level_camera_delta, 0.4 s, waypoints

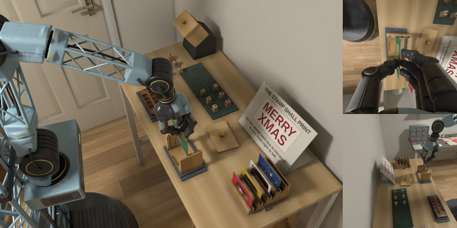R -42 966 782, 15 99 7, 90 -17 41, 0, tips 0 -12 175, 30 9 178, 0 9 178, -30 9 178. Base. Camera 1163, -6 75 66, 100 7 0

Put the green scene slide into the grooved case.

R500539501t500506497i500497499m500497499r500497499 B500500500
